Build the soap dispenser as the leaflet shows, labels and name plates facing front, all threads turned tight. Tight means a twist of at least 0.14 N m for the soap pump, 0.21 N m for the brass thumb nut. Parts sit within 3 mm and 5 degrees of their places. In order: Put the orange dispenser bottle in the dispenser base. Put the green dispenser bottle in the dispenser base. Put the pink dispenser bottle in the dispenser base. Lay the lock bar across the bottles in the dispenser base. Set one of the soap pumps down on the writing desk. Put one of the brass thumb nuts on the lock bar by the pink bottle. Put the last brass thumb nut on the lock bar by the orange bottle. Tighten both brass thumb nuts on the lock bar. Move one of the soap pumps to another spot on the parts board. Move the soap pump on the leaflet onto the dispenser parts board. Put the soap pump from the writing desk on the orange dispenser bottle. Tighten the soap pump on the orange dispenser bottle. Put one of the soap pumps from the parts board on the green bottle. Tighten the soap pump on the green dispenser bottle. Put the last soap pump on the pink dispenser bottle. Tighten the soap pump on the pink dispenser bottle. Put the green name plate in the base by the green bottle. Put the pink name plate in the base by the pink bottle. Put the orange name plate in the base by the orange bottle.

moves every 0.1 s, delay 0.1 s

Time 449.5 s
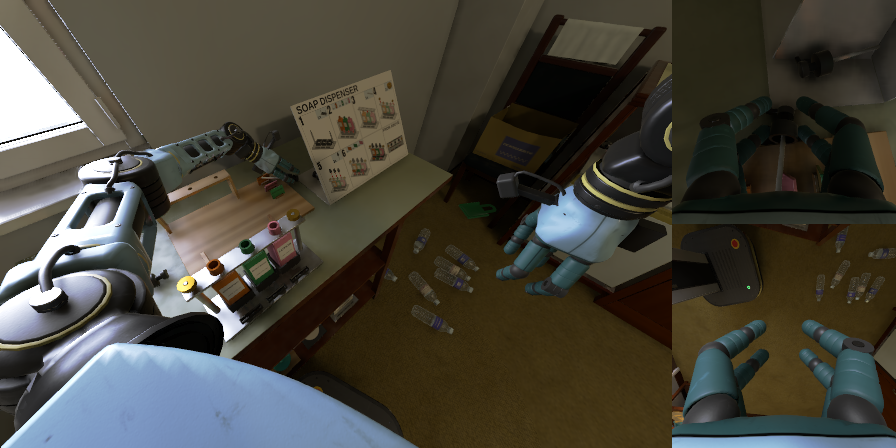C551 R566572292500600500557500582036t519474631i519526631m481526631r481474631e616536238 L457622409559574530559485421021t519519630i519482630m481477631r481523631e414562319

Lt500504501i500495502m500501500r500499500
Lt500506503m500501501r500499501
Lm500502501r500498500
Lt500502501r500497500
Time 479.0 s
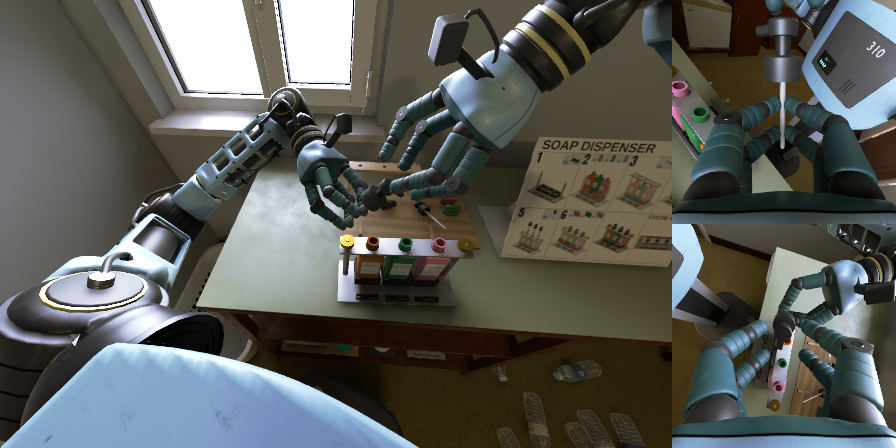C551 R519543309446584504483485597034t519475631i519526631m481525631r481475631e598536261 L503566311548534419430458442000t519507630i519491630m481491630r481506630e421580316

R497505498495511502500
R495508498493516502500
R493511498492517502500
R490516499494512502500
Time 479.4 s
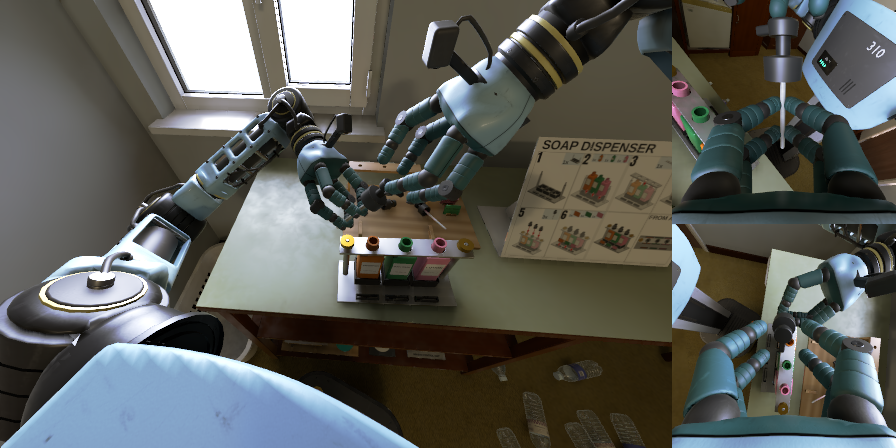C551 R518545308445583506494490599034t519475631i519526631m481525631r481475631e598536261 L503566311548534419430458442000t519507630i519491630m481491630r481506630e421580316

R487520500e500504501
R488519500e499505502
R490515500
R494508499
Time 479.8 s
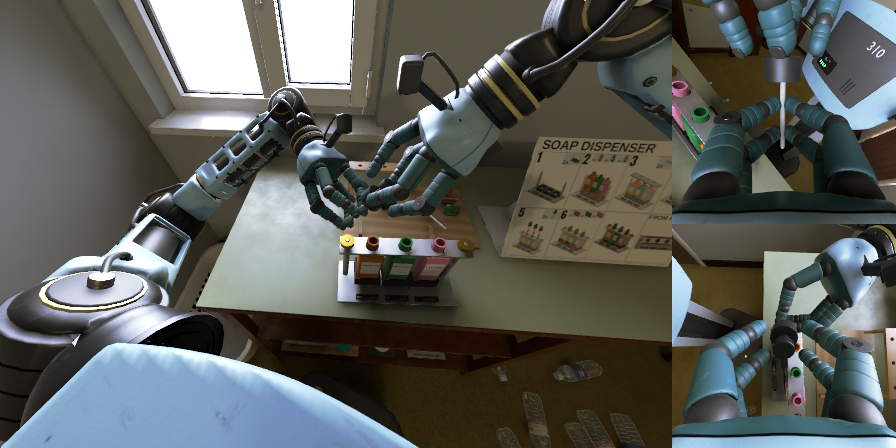C551 R514551309444583507505495600034t519475631i519526631m481525631r481475631e599537261 L503566311548534419430458442000t519507630i519491630m481491630r481506630e421580316

hold
hold
hold
Rt500506500i500495500m500495500r500505500
hold
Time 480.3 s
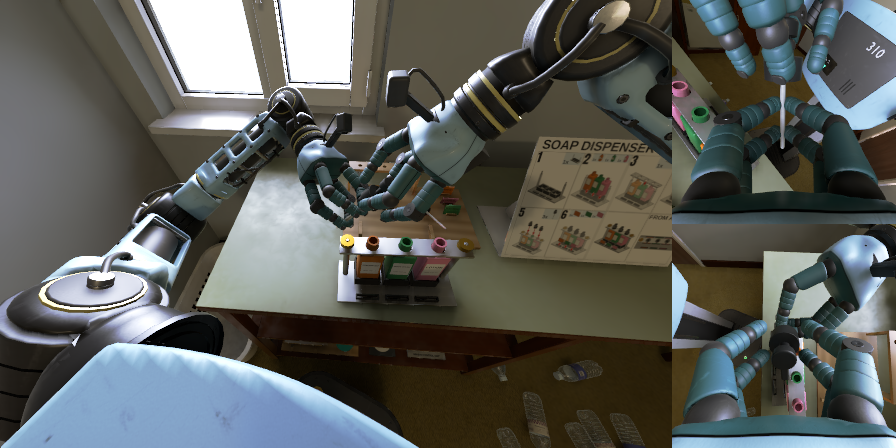C551 R513553309444583507505495600034t519475631i519526631m481525631r481475631e598538261 L503566311548534419430458442000t519507630i519491630m481491630r481506630e421580316

Rt500506500m500495500r500505500
Rt500506500i500496500m500495500r500505500
Rt500506500i500496500m500495500r500505500
Rt500506500i500496500m500495500r500505500
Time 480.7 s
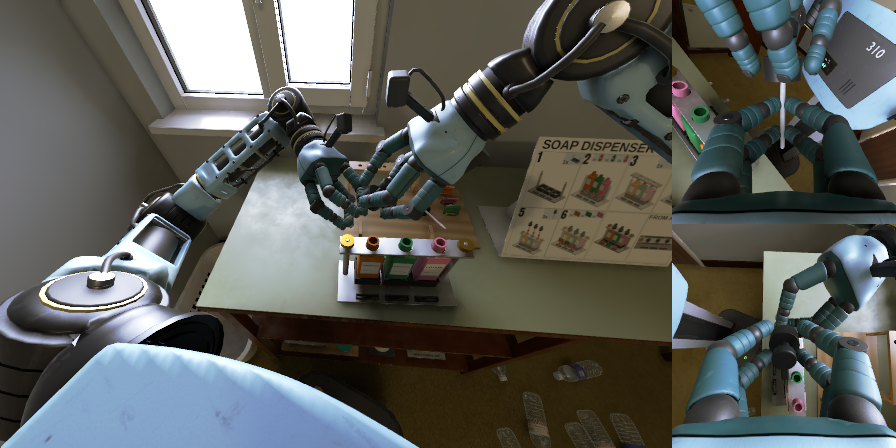C551 R513553309444583507505495600022t519482631i519521631m481520631r481480631e598538261 L503566311548534419430458442000t519507630i519491630m481491630r481506630e421580316

Rt500506500i500496500m500495500r500505500
Rt500506500i500496500m500495500r500505500
Rt500500499i500496500m500499500r500505500
Rt500499499i500496500m500500499r500502500
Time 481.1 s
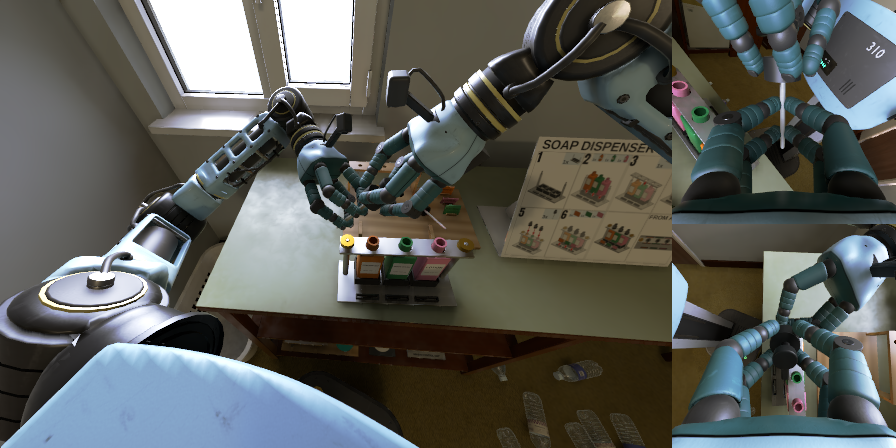C551 R513553309444583507505495600012t519488632i519516631m481515632r481486631e598538261 L503566311548534419430458442000t519506630i519491630m481491630r481506630e421580316

Rt500506498i500496499m500493498r500504499
Rt500511497i500492497m500487495r500509496
Rt500514495i500486494m500482493r500516493
Ri500485493m500482492r500516492
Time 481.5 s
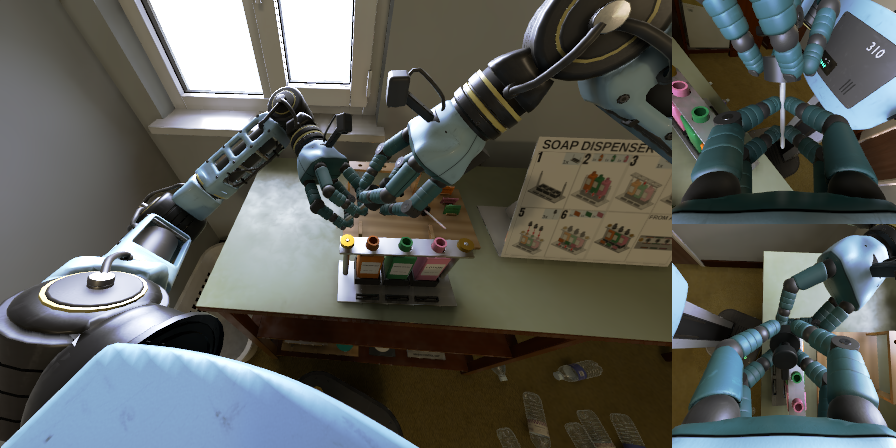C551 R513553309444583507505495600009t519490631i519514631m481514631r481487631e598538261 L503566311548534419430458442000t519506630i519491630m481491630r481506630e421580316

R501500499r500515493
hold
hold
Lt500493497i499515493m499513494r499489495
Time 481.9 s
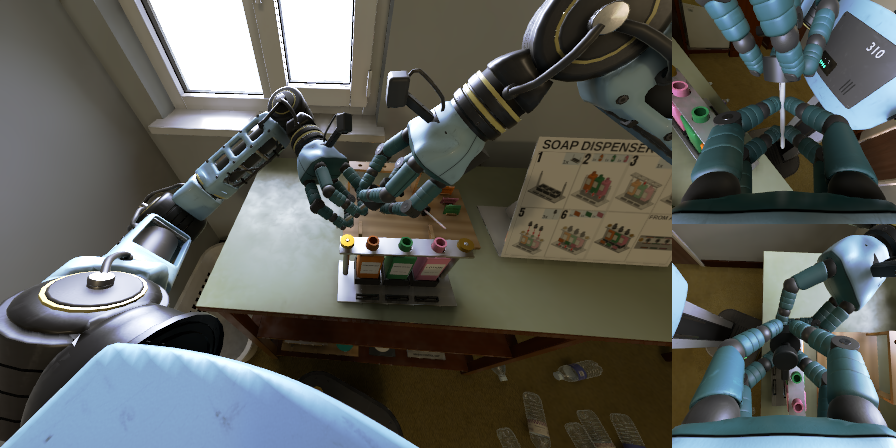C551 R513554309444583507505495600005t520492631i519513630m481513631r481489630e598538261 L504566311548533419430458442000t519506630i519491630m481491630r481506630e421580316

Lt500498499i500505498m500504498r500496498
Lt500501500i500499500m500499500r500501500
Lt500503500i500497500m500497500r500503500
Lt500505500i500495500m500495500r500504500
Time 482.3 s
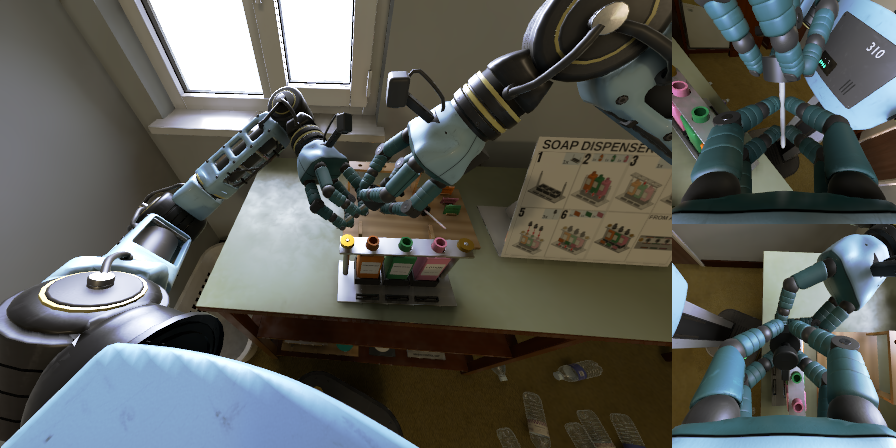C551 R513554309444583507505495600004t520492630i519513630m481513631r481489630e598538261 L503566311548534419430458442002t519507630i519489631m481490630r481508631e421580316

Lt500519500i500483500m500482500r500519500
Lt500523501i500478500m500478501r500524500
Li500483500m500483500r500520500
Li500491500m500491500
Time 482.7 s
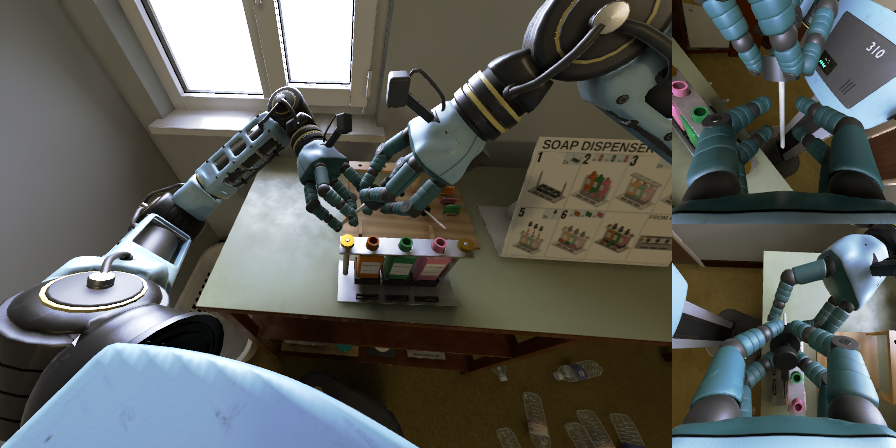C551 R513554309444583507505495600004t520492630i519513630m481513631r481489630e598538261 L503566311548534419430458442032t519524631i519476631m481476631r481522631e421580316

hold
L500499500
L496496507t500501500
L491493515
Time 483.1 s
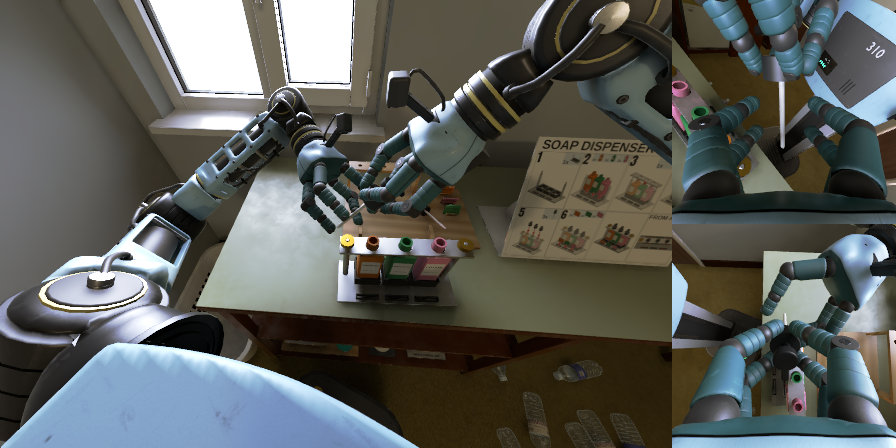C551 R513554309444583507505495600004t520492630i519513630m481513631r481489630e598538261 L503566311548534419430458442049t519532631i519467631m481468631r481533631e421580316

L483491522501498500500
R500500499500501500500 L476491525503494501500
R500500499499506498500 L466494521508484503500
R500501500499512496500 L460499514513474504500e434470468
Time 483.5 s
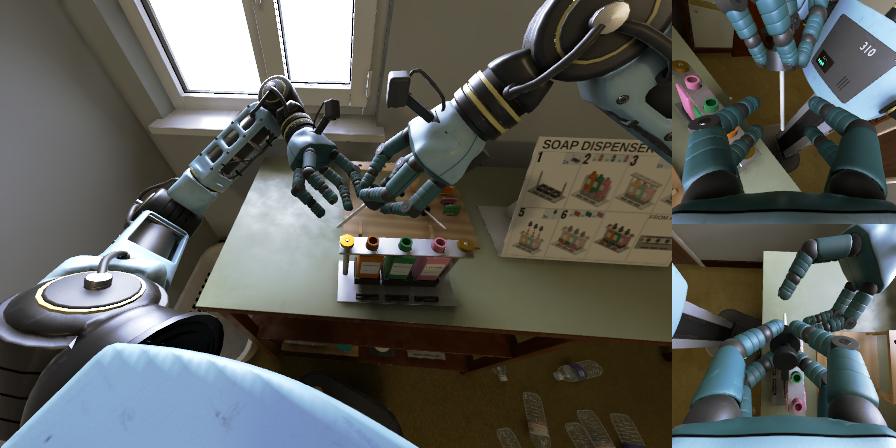C551 R513554309444583507505495600004t520492630i519513630m481513631r481489630e598538261 L498563318550535421432459439050t519533631i519467631m481468631r481533631e419578316

R500502500498514495500 L463502506514473504500
R501502500498514495500 L470503501512478504500
R502502501498513495500 L481503498510485504500e455434464
R503502502499513495500 L484503499508487504500e464411458
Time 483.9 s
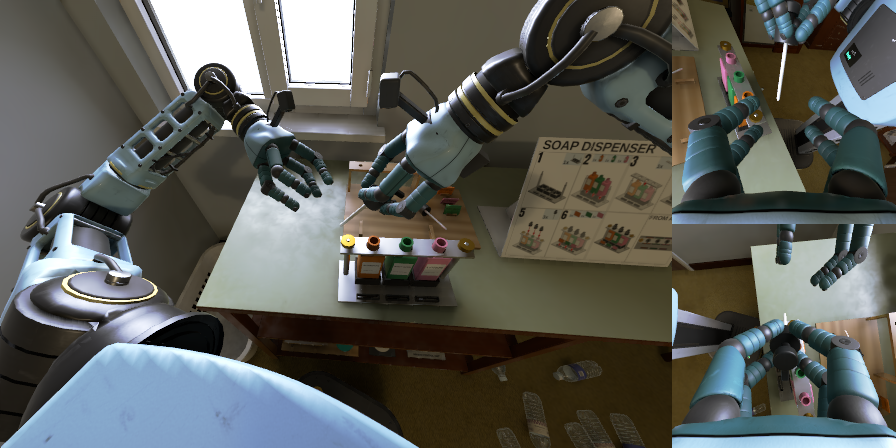C551 R513554310450586513520496598004t520492630i519513630m481513631r481489630e599535261 L486564323569547445456467416050t519533631i519467631m481467631r481533631e397566303

R502502501499514495500 L481503500509485503500e475404449
R502503501497520493500 L469504502512476504500e484407427
R501504502495528491500 L458506503516468505500
R502505504494533489500 L455506503518465505500e496455406
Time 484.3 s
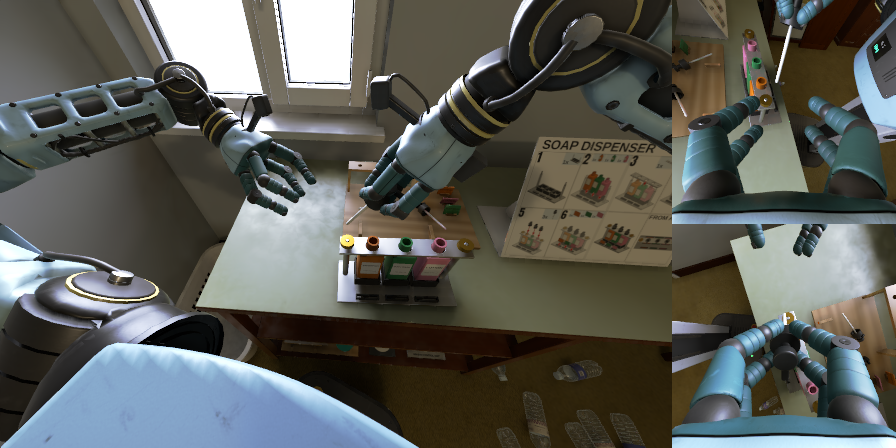C551 R514556311459589519538497593004t520493630i519513630m481513631r481489630e597531260 L479566323575556465475476406050t519533631i519467631m481467631r481533631e386533285

R502505505492535489500 L459506502517468505500e498484417
R503506507491535491500 L469505501513475504500e500501437
R503507507490535492500 L478504501509482504500e501507457
R503507507489535493500 L488502501
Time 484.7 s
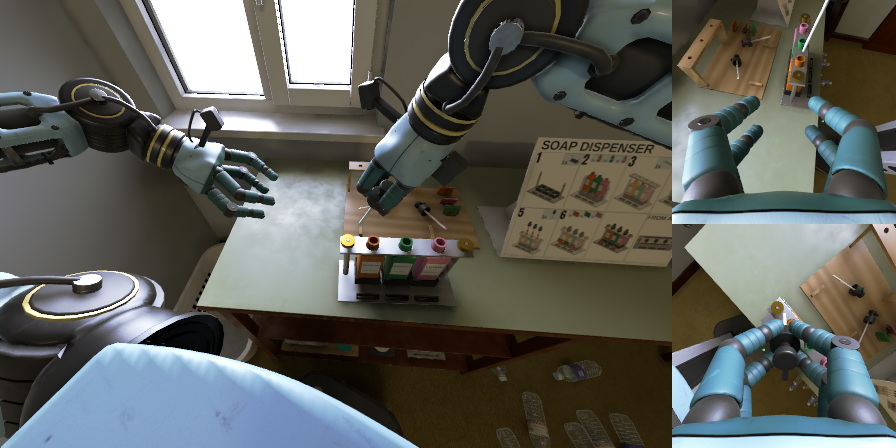C551 R515558314480595523572498569004t520493630i519513630m481513631r481489630e590523263 L465569326577563509515495401050t519533631i519467631m481467631r481533631e386523255

R503506506488535495500 L495500500502496502500
R503506506488535496500
R503506506488534498500
R503506505489532498500
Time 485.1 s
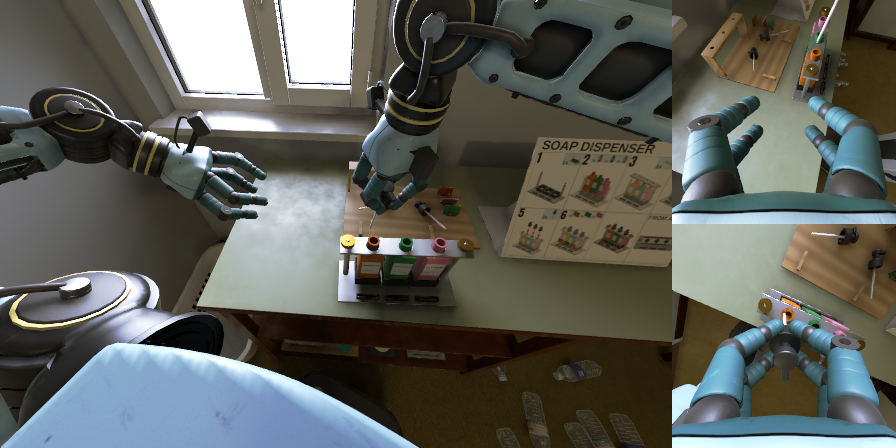C551 R516561316496599513595500532004t520493630i519513630m481513631r481489630e581519265 L461569326574564518524500403050t519533631i519467631m481467631r481533631e386524248

R503506504490528499500
R502510502493519499500
R502514501497510500500
R501511500499504500500
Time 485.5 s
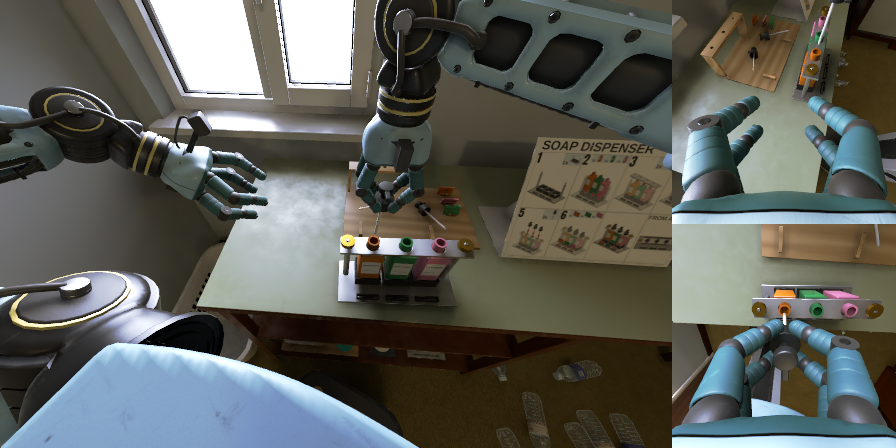C551 R517564318500600500600500498004t520493630i519513630m481513631r481489630e575520268 L461569326574564518524500403050t519533631i519467631m481467631r481533631e386524248

hold
hold
hold
R500504499501499500500
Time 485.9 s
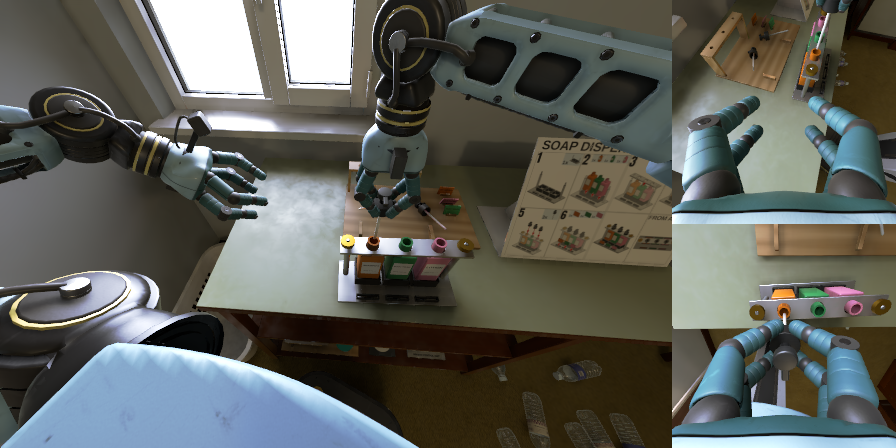C551 R517567318500600499600500494004t520493630i519513630m481513631r481489630e575521269 L461569326574564518523500403050t519533631i519467631m481467631r481533631e386524248

R500508499501498500500
R500512499500498500500
R500515498
R500521498
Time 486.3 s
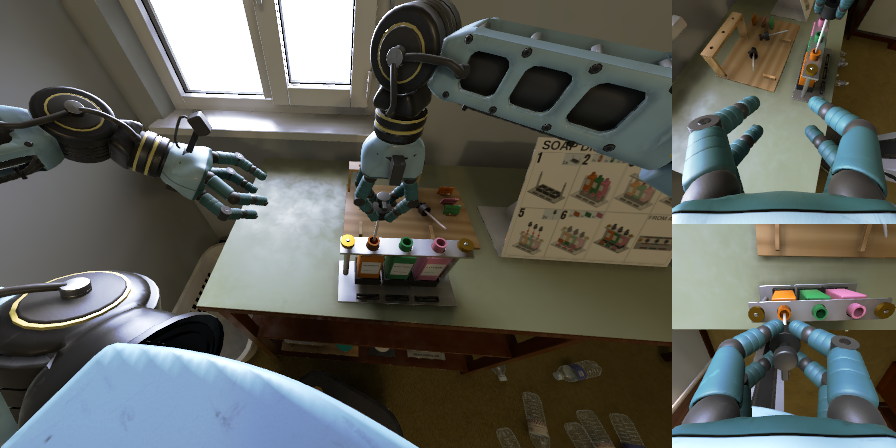C551 R517570318500600499600500496004t520493630i519513630m481513631r481489630e575522269 L461569326574564518523500403050t519533631i519467631m481467631r481533631e386524248

R501527498
R501532499
R501535499
R500531499
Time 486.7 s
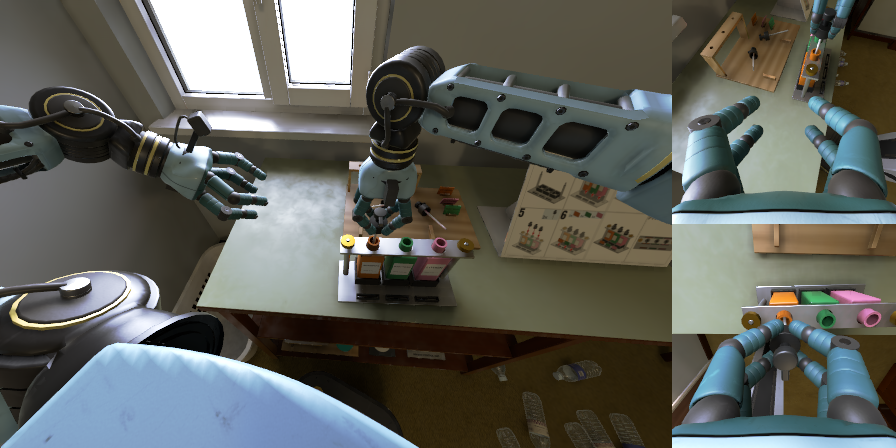C551 R517580318500600499600500496004t520493630i519513630m481513631r481489630e577526270 L461569326574564518523500403050t519533631i519467631m481467631r481533631e386524248

R500524498
R500513498
hold
R501501499
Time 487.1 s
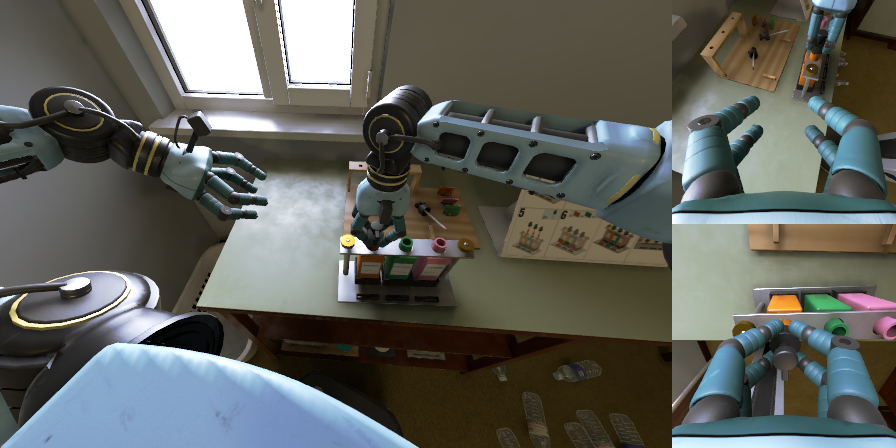C551 R517588318500600499600500496004t520493630i519513630m481513631r481489630e577530271 L461569326574564518523500403050t519533631i519467631m481467631r481533631e386524248

hold
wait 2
R501500499500502500500e499497499
R501501499500505500500
R500502499
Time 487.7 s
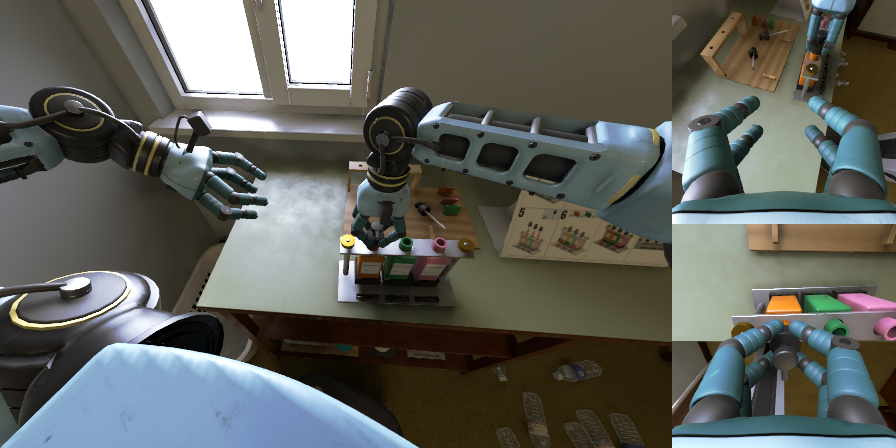C551 R517588318500600499600500495004t520493630i519513630m481513631r481489630e577529271 L461569326574564518523500403050t519533631i519467631m481467631r481533631e386524248

R500503499501503500500
R500505498
R501505498
R501505499
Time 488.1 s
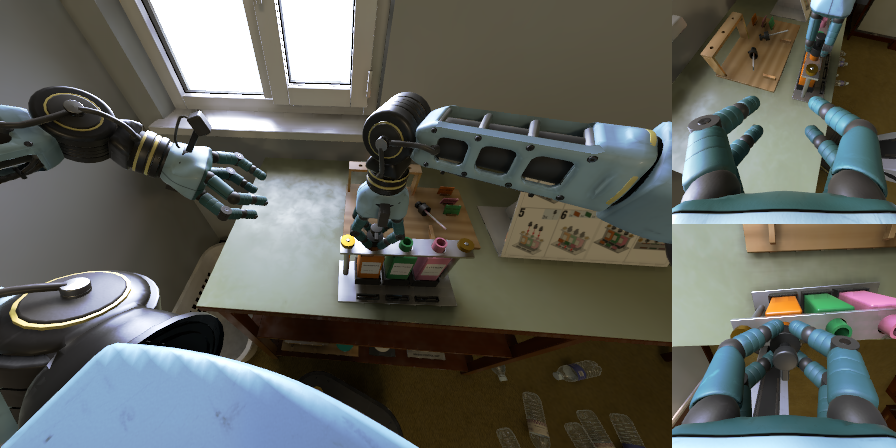C551 R517590318500600500600500491004t520493630i519513630m481513631r481489630e577529271 L461569326574564518523500403050t519533631i519467631m481467631r481533631e386524248

R501505499
R500504499
hold
hold
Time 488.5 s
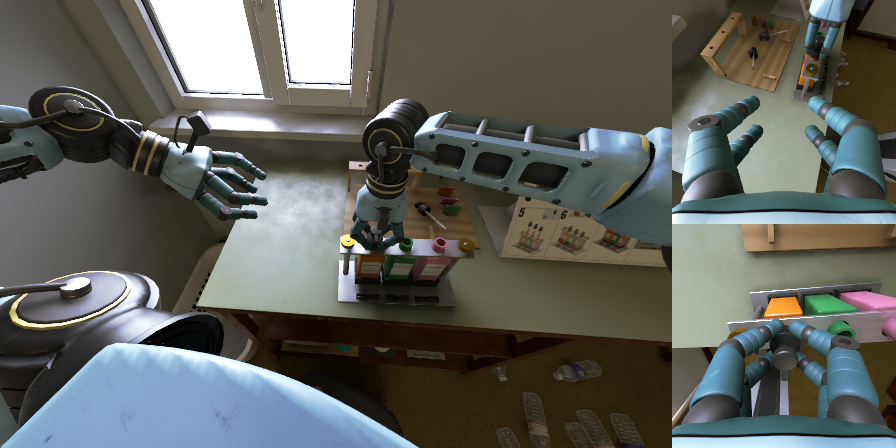C551 R517591318500600500600500491004t520493630i519513630m481513631r481489630e577530271 L461569326574564518523500403050t519533631i519467631m481467631r481533631e386524248

hold
R501500498t499512494i500482492m500479490r500519491
R502500498500504500500t499513493i500481491m500478489r500520490
R502500498500521500500
R501500498500541500500
R501500499500554500500
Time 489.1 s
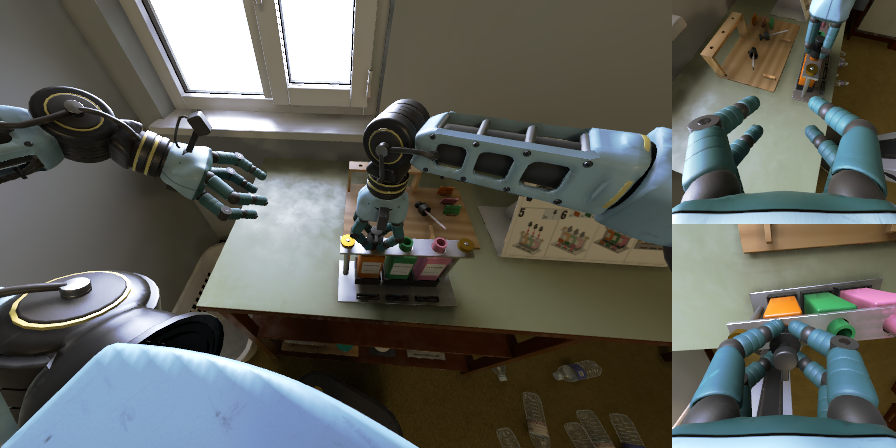C551 R517592318500600500599500483002t520494630i519512630m481513631r481489630e578530271 L461569326574564518523500403050t519533631i519467631m481467631r481533631e386524248

R500500499500559500500
R501500499500560500500
R500500499501561500500e494487497
R501500499501561500500
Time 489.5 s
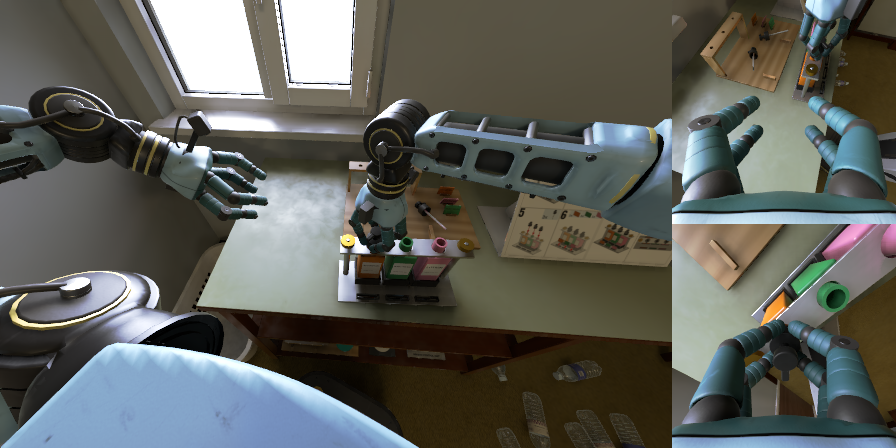C551 R517592318500600499565500424002t520494629i519512630m481513631r481489630e577527271 L461569326574564518523500403050t519533631i519467631m481467631r481533631e386524248

R501500498500560500500
R501500498500560500500
R501500499500558499500
R500500499500547499500
